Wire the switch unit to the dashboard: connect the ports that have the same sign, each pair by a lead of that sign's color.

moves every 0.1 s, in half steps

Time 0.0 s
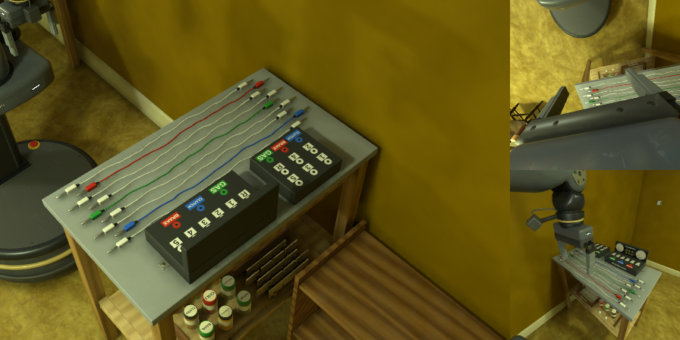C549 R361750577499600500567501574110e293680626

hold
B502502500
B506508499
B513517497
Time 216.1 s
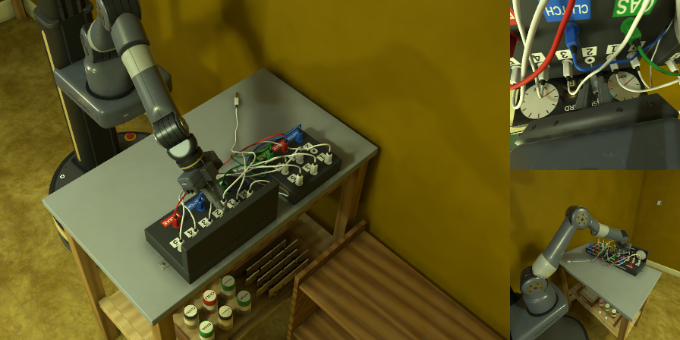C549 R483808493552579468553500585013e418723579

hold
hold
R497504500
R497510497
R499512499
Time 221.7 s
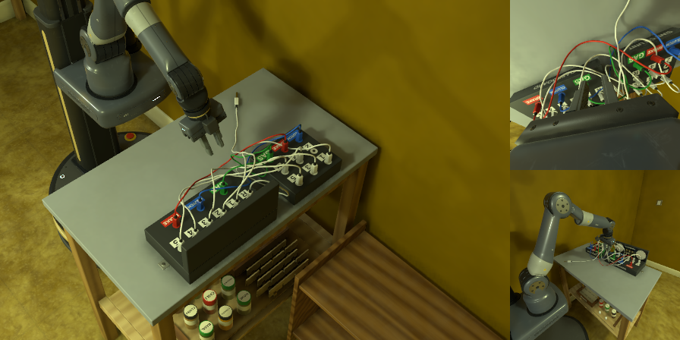C549 R477799535525597499575482564027e415710598

R521502611544524524500
R523502610544524524500
R523502613547524524500
R524500611546524523500
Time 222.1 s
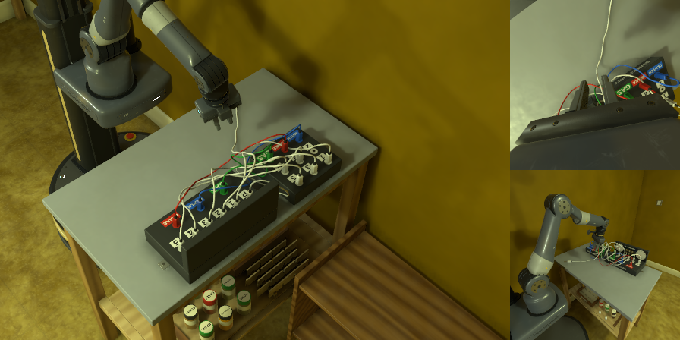C549 R482800559509596528589480542027e422712600

R523500610546524523500
R523502610546522523500
R521502608544522521500
R519506603542522521500
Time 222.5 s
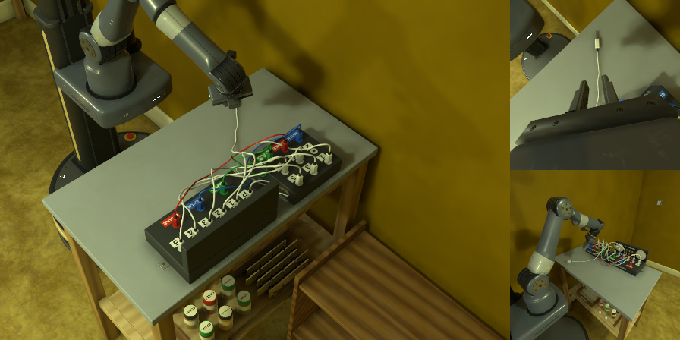C549 R487800582501583555597486520027e428715600

R516512591539520518500
R515524578535518517500
R513538570531518515500
R509550557526514514500
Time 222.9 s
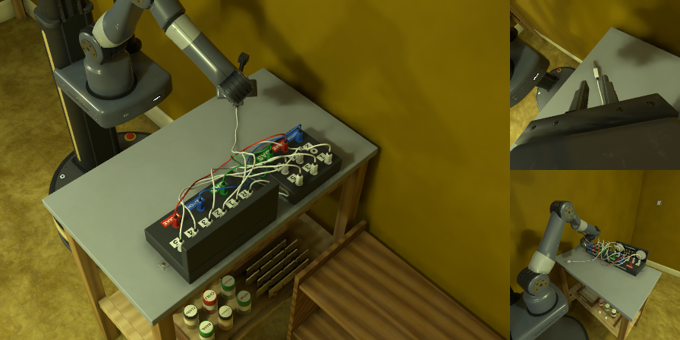C549 R490807598499568574600496504027e434719599

R505560544519510509500
R503566533513508505500
R501552521
R498532510501502501500
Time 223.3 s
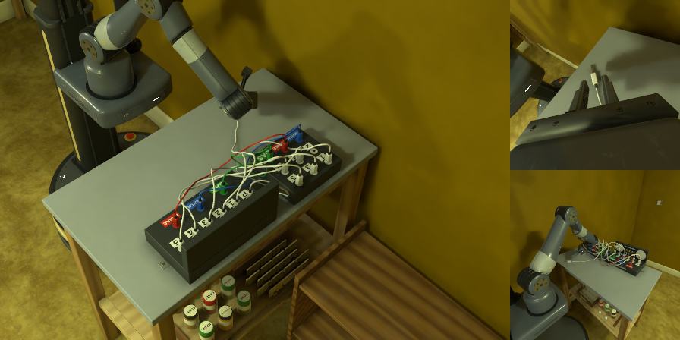C549 R491819605500561579600500500027e441725596

R500514503500500500500
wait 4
R497498500
hold
hold
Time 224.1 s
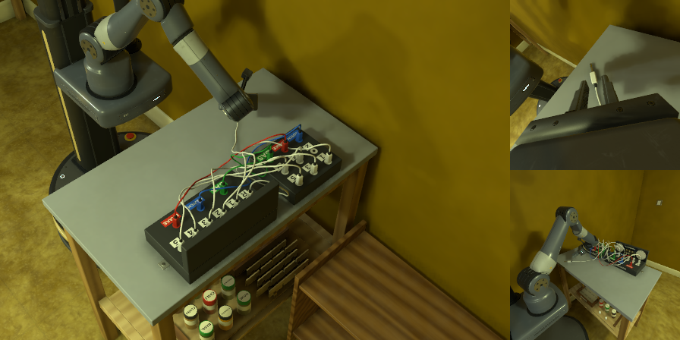C549 R491820605500561579600500500027e442726595

R491512514
R488526528500498500500
R489532532
R492534529500498500500
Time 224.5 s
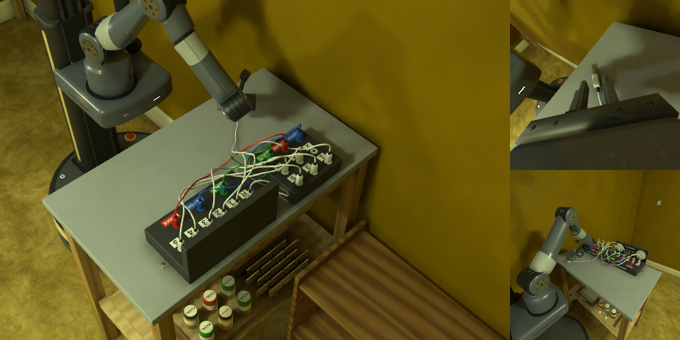C549 R490826610499561579600500501027e443726596

R494532522
R497526517
R498520513
R497514508
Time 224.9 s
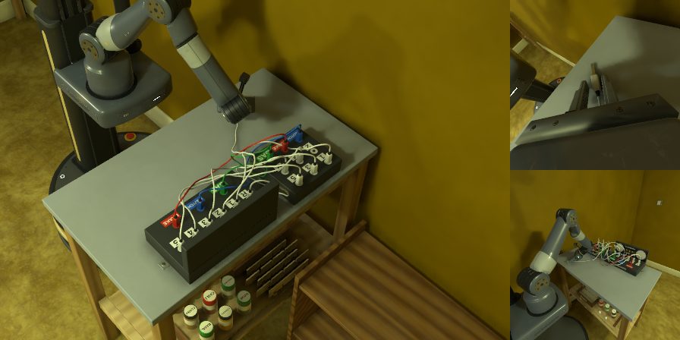C549 R489831613499561579600500501027e446729597

R497506506
R499500501
R499500501500500500473
hold
hold
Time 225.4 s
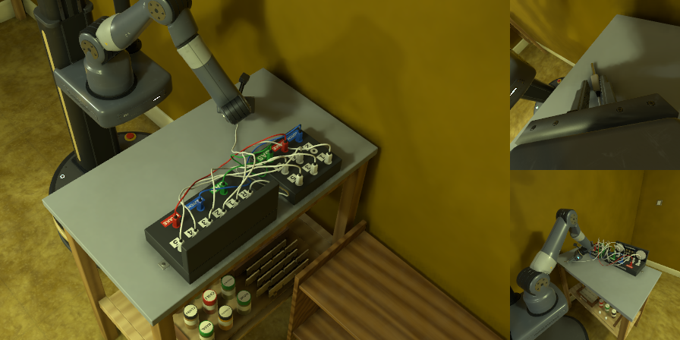C549 R489832614499561579600500501018e446729597

hold
hold
hold
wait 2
R499464496499500499500
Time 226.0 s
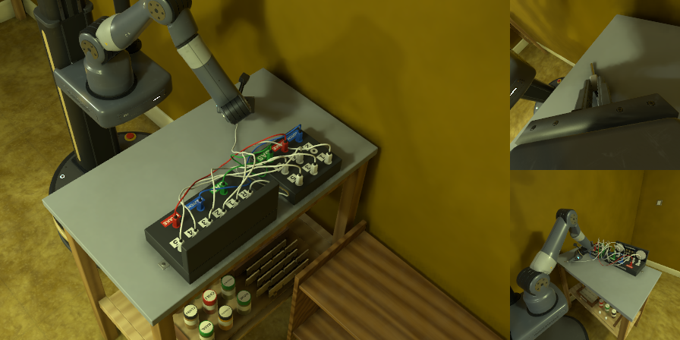C549 R489831614499561579600500501013e446729597

R499426490494500497500
R498396486482496495500
R498386483469492493500
R501386480462490492500
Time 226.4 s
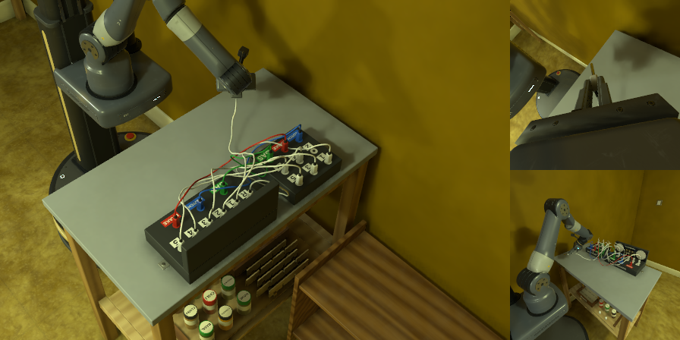C549 R489809610499574568600496505013e435716605

R506398478459490489500
R517412471459490489500
R524420464459490489500
R537428452458488490500
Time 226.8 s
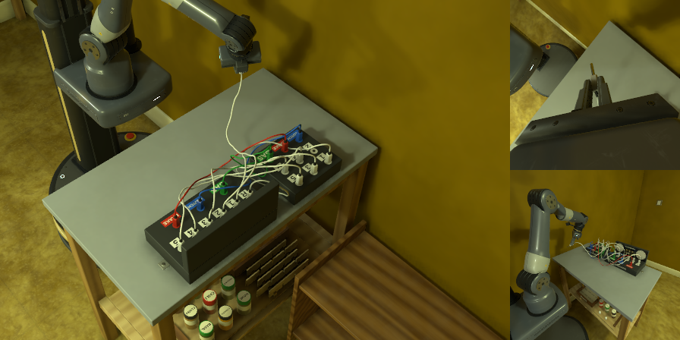C549 R494790603502591542598491515013e423707616

R547436445457488488500
R556452440458490490500
R559468437459490489500
R569480430455490487500
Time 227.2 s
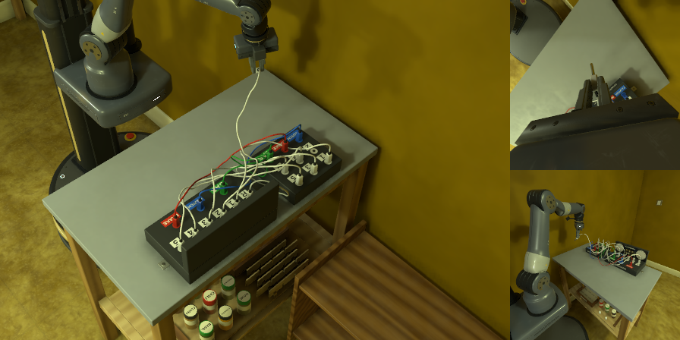C549 R507781590507599512596490526013e426707618

R576486424452490487500
R585490415448488485500
R590494411445486485500
R590494411444486484500
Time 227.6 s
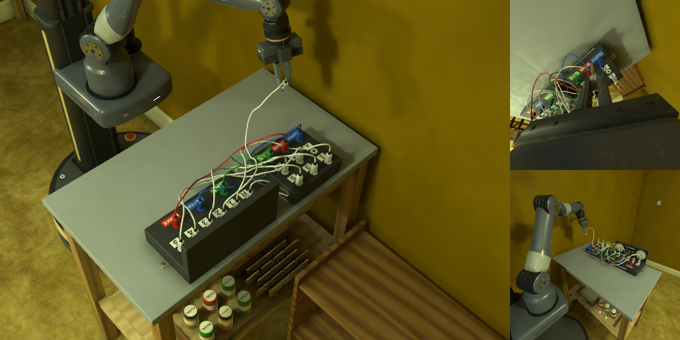C549 R523779574516597480593493537013e435712617

R590494411444486484500
R581500420452488487500
R572512431464492490500
R551536450476494492500
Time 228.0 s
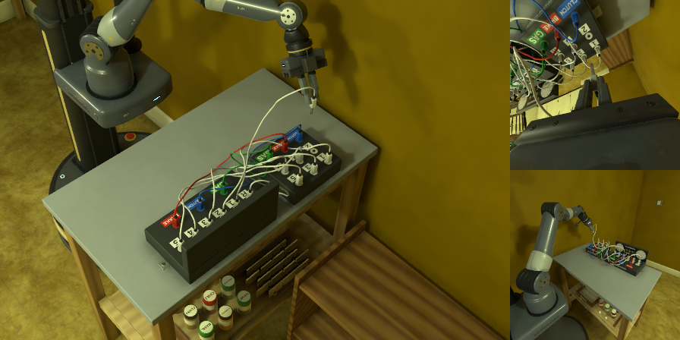C549 R543780555527581449589499546013e446721614

R528562468487496495500
R510586485
R500596494
R497586500
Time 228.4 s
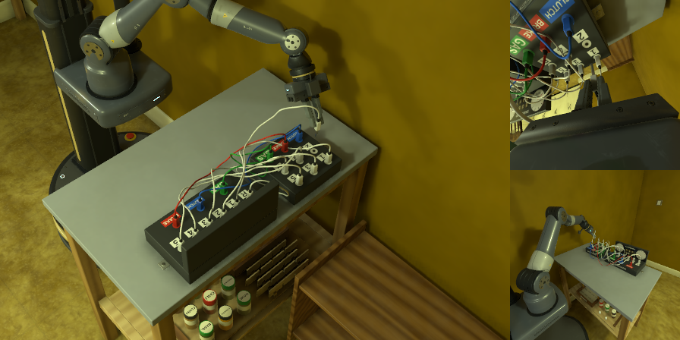C549 R545798552529579446588500548013e451727612

R497562500
R496542501
R496528501
R497512500
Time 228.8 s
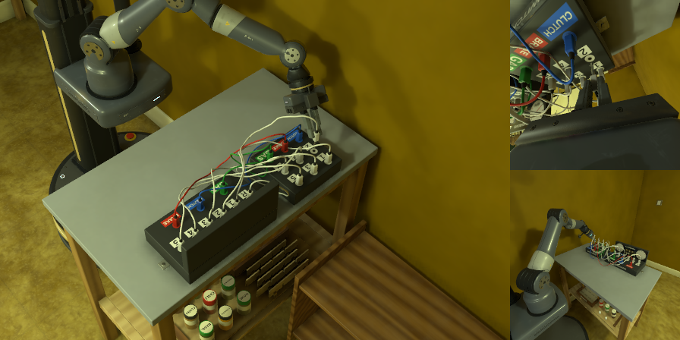C549 R545807553529579446588500548013e454729611

R497502500
hold
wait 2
R496504498
R496510498
